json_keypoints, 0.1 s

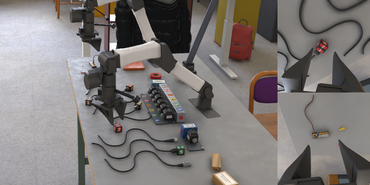R 397 -297 115, 1 -2 -100, -3 100 -2, 75. L 508 397 55, -4 -1 -100, 88 48 -4, 54. Camera 1035 1942 944, -33 -84 -42, -94 35 4
{"right": {"points": [396.5, -295.2, 235.1, 398.6, -344.8, 115.9, 395.6, -249.9, 114.2]}, "left": {"points": [512.1, 397.9, 175.0, 540.2, 414.8, 53.8, 475.1, 379.0, 56.5]}}

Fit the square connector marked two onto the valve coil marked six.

{"left": {"points": [512.6, 397.1, 175.5, 544.5, 402.7, 54.1, 471.4, 389.5, 57.1]}}
